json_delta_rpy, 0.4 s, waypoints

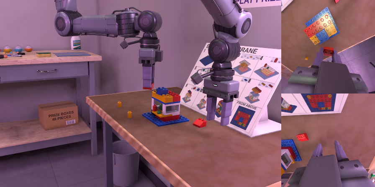R 516 -180 63, 0 0 -100, 39 -92 0, 43. L 338 3 141, 0 0 -100, -44 -90 0, 30. Base. Camera 148 -866 332, 18 95 -25, 98 -18 1

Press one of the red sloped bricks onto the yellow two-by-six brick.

{"right": {"position": {"x": 0.0, "y": -0.2, "z": 0.0}}, "left": {"position": {"x": 25.4, "y": 20.3, "z": 9.8}, "rotation": {"roll": -0.1, "pitch": 0.0, "yaw": -28.2}, "grip": 0.24}}
